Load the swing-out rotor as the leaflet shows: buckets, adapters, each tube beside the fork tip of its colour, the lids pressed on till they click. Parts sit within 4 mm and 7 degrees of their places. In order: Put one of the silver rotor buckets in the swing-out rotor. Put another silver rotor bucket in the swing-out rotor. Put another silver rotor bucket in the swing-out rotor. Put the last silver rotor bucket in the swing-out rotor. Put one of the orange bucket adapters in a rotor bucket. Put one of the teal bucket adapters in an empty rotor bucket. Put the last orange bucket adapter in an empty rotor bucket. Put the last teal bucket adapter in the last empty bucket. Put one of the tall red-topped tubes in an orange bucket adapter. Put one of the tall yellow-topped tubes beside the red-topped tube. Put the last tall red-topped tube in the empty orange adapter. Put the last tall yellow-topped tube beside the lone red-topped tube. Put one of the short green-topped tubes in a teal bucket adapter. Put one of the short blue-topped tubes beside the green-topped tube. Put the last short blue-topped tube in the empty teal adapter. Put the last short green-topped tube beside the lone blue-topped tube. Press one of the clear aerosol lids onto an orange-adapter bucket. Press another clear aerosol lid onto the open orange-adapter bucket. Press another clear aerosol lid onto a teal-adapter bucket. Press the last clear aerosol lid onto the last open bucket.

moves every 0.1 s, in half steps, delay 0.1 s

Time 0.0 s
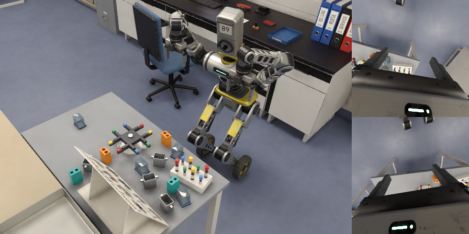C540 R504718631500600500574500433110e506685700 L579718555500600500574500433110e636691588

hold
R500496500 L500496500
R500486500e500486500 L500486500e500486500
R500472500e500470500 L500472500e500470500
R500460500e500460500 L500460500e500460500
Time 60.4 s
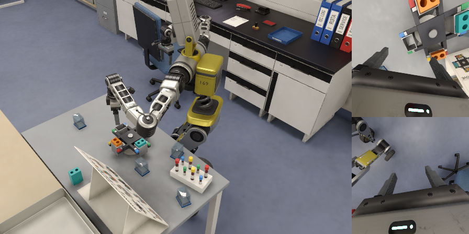C540 R489768718500600500438500578076e552713752 L432758560500600500512500401110e475723505

B502500524
B503500530
R498500500 B503500536
B503500542
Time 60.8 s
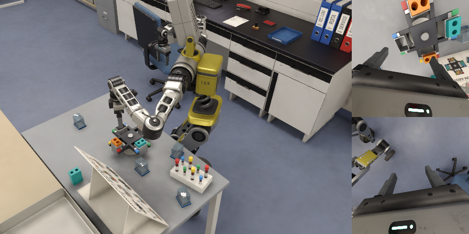C540 R481768714500600500432500573076e540713753 L436758553500600500520500402110e484723501

L502500498 B503500548
B504500553
B504500558
B504500563
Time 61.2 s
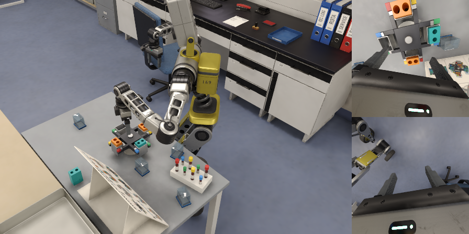C540 R466768706500600500422500562076e517713753 L446758539500600500535500406110e502724495

R500500498500498500500 B505501567
Re500496498 B505501571
B505500574
L502500500500498500500 B505500577
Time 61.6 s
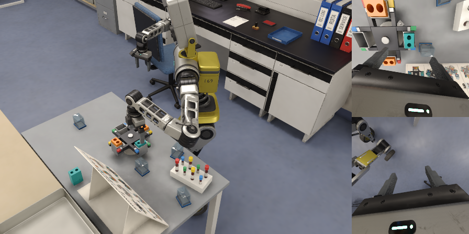C540 R448768690500600500410500544076e488712746 L463758523500600500553500415110e528725492

B506500580
B506501582
B506501583
B506500584
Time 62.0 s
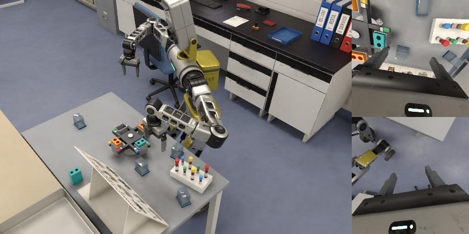C540 R433768671500600500403500524076e464712736 L483758511500600500570500429110e550725493

R500500500 B506500585
B506500585
B506501585
B505501584
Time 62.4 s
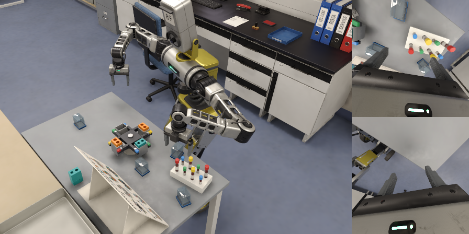C540 R421768641500600500400500495076e428712709 L514758502500600500588500452110e586725505

B505501582
B505500580
B506500578
B506500575
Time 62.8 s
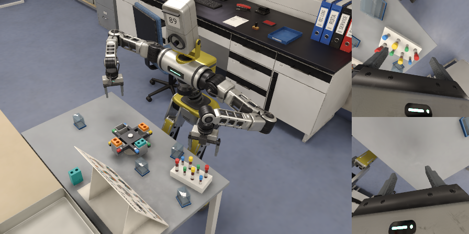C540 R417768613500600500404500471076e407712681 L542758501500600500597500475110e611725522

B505500571
B504500567
B504501564
B504501559
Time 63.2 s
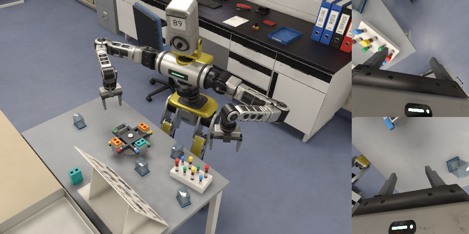C540 R419768589500600500413500451076e396712654 L565758506500600500600500496110e628725541

R500500500 L500500498 B504500554
B504500549
B503500544
B502500537
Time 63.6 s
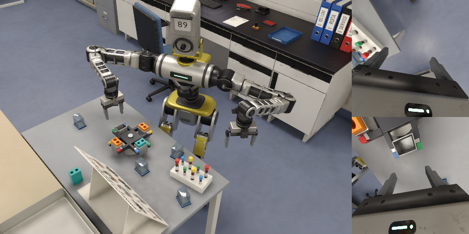C540 R425768571500600500422500438076e391712633 L581758513500600500599500512110e637725556

R500500502 L500500500 B502500531
L498500500 B502500525
B502500519
B501500513
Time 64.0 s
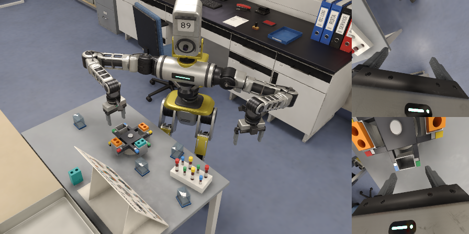C540 R429768562500600500428500431076e390712622 L590758518500600500598500521110e641724564

R498500502500502500500 L498498500500502500500
hold
R500500500 L500500500
hold
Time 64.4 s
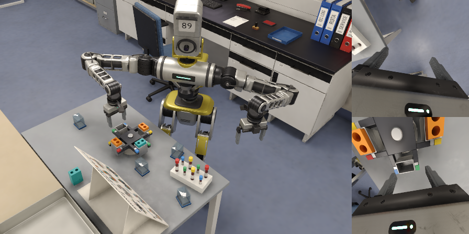C540 R429768561500600500428500431076e390712621 L591758519500600500598500522110e642724565

hold
hold
R486504474496500496500
R470506446490502490500
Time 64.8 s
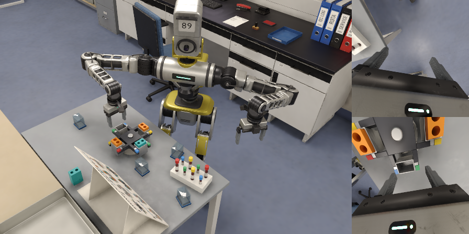C540 R429768560500600500428500431076e390712621 L591758518500600500598500522110e642724566

R458508424486502486500
R452510412482502484500
R450510404480502484500
R448510402480502484500
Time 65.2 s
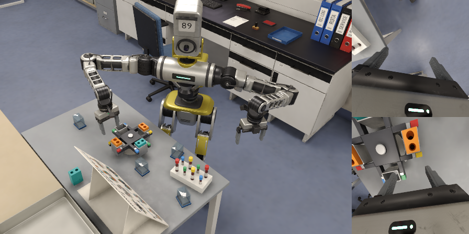C540 R421770546509599491427500432076e390713618 L591758518500600500598500522110e642724566

R448510404480502484500
R448508404480502484500e506496452
R448508402480502484500e506498444
R446508402480502484500e508508440
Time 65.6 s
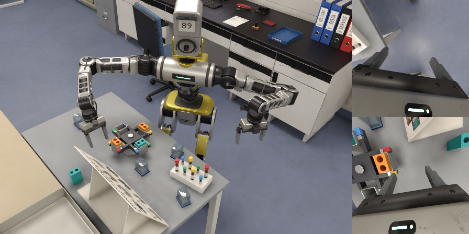C540 R409772522523594475426500433076e390713605 L591758519500600500598500522110e642724566

R446510404480502484500
R448508404480502484500
R450508408482502486500
R454506414482502488500
